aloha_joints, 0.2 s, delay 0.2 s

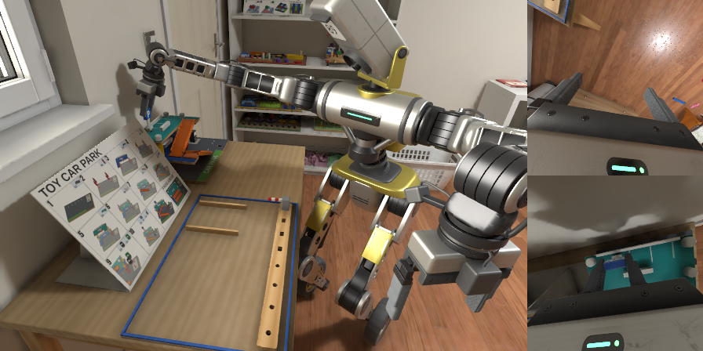R joints 109 85 -89 70 -109 93 37, 389 -673 233, 20 -29 -93, -83 -56 0, 35. L joints 109 46 -97 65 100 -102 68, 531 348 240, 0 0 -100, -75 66 0, 110. Torso joints 283. Base. Camera 901 355 613, -64 -57 -51, -67 74 2
[1.909, 0.806, -1.698, 1.142, 1.738, -1.772, 1.193, 1.00, 1.909, 1.487, -1.549, 1.222, -1.900, 1.631, 0.641, 0.32, 0.283, 0.000, 0.000, 0.000]

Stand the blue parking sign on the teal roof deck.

[1.909, 0.806, -1.698, 1.143, 1.738, -1.772, 1.193, 1.00, 1.890, 1.502, -1.558, 1.238, -1.891, 1.607, 0.652, 0.23, 0.283, 0.000, 0.000, 0.000]
